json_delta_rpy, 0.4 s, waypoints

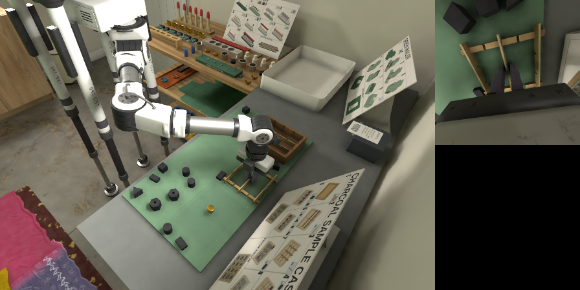R 811 -67 828, 0 0 -100, 99 -11 0, 13. Base. Camera 995 -563 1526, -38 58 -72, 82 56 2

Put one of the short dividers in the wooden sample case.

{"arm": {"position": {"x": -0.1, "y": 0.3, "z": -0.3}, "rotation": {"roll": 0.1, "pitch": 0.0, "yaw": 0.1}, "grip": 0.00}, "base": {"forward": -0.1, "left": 0.0, "turn_left": 0.0}}
